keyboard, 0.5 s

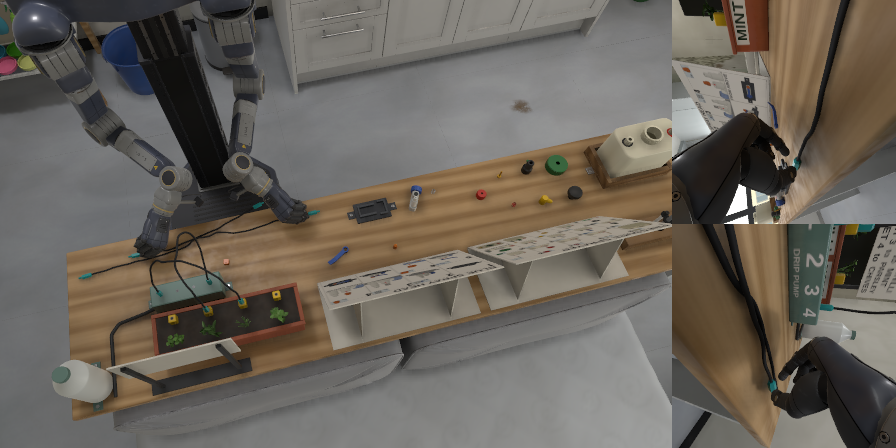R -544 1370 546, -75 63 -21, 27 0 -96, 6, tips 15 32 124, 16 62 125, 6 44 74, -10 40 66, -22 39 60. L -86 1369 666, 75 63 22, -28 0 96, 7, tips 15 -31 124, 16 -62 125, 7 -44 74, -10 -40 66, -21 -39 59. Base. Camera 2206, 1 91 42, 100 -1 0

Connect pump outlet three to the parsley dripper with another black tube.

R> f14 w1 L> f13
